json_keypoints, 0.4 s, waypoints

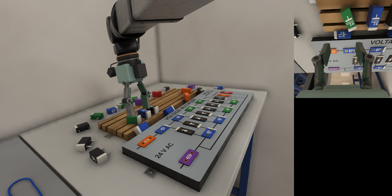R 601 -342 84, -14 0 -99, 0 -100 0, 56. Base. Camera 279 -12 256, 63 -72 -30, -77 -63 -9
{"arm": {"points": [618.1, -341.4, 202.9, 601.5, -303.9, 83.9, 601.2, -379.9, 84.2]}, "base": [0.0, 0.0, 0.000]}

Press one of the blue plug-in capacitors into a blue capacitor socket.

{"arm": {"points": [616.2, -341.6, 189.2, 599.6, -303.7, 70.3, 599.8, -379.7, 70.3]}}
